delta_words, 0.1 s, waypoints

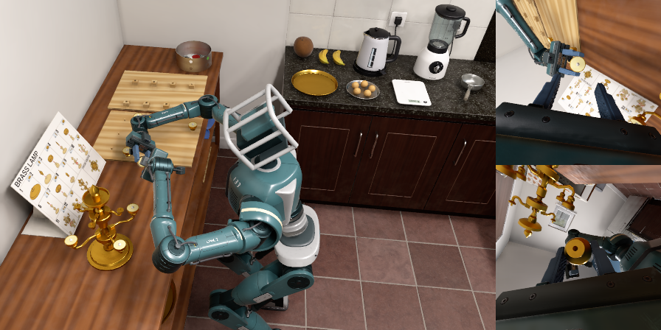R -347 1208 1293, 22 6 -97, 72 67 21, 41. L -302 1136 1202, -36 61 71, -36 61 -71, 58. Base. Camera 1407, 3 68 73, 100 -4 0

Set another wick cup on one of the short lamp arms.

R away 1 tipaway 0 close 9 L left 17 down 30 away 34 ccw 1 tipright 1 B500500500
